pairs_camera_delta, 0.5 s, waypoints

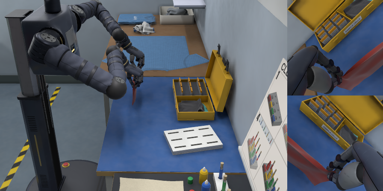R -41 -53 1780, 2 88 48, 99 -7 10, 0, tips 16 35 124, 25 46 124, 6 45 124, -10 43 56, -22 42 51. L -36 -152 1961, 1 88 48, -99 -7 15, 0, tips 14 -37 124, 23 -47 125, 7 -48 124, -10 -43 56, -22 -42 51. Base. Camera 946, -1 -88 -48

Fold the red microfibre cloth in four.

R: position x=-5 y=+34 z=-60 rotation rx=-0.2 ry=-0.1 rz=+0.1 thumb thumb_x=+3 thumb_y=+30 thumb_z=-14 index index_x=-6 index_y=-13 index_z=-6 middle middle_x=-2 middle_y=-12 middle_z=-8 ring ring_x=+0 ring_y=+0 ring_z=+0 little little_x=+1 little_y=-1 little_z=+1 | L: position x=-5 y=+33 z=-60 rotation rx=+0.0 ry=+0.0 rz=+0.1 thumb thumb_x=+4 thumb_y=-31 thumb_z=-14 index index_x=-5 index_y=+15 index_z=-7 middle middle_x=-3 middle_y=+13 middle_z=-7 ring ring_x=+0 ring_y=+0 ring_z=+0 little little_x=+0 little_y=+0 little_z=+0 | base forward=+0 left=+0 turn_left=+0.0
